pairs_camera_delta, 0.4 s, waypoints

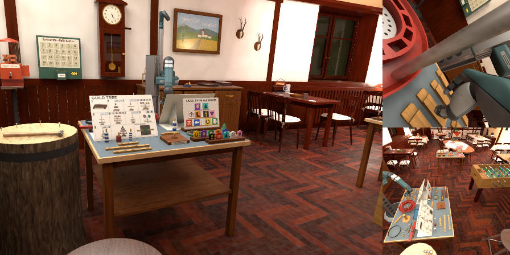R -203 -132 2419, 25 88 40, -49 -24 83, 19, tips 15 23 124, 15 71 126, 6 43 75. Base. Camera 1311, 5 -97 -25

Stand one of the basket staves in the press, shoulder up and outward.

position x=-1 y=+12 z=+3 rotation rx=-0.4 ry=+0.1 rz=+0.0 grip=+1 thumb thumb_x=+0 thumb_y=-1 thumb_z=+0 index index_x=+0 index_y=+0 index_z=-1 middle middle_x=+0 middle_y=+0 middle_z=+0 | base forward=+0 left=+0 turn_left=+0.0
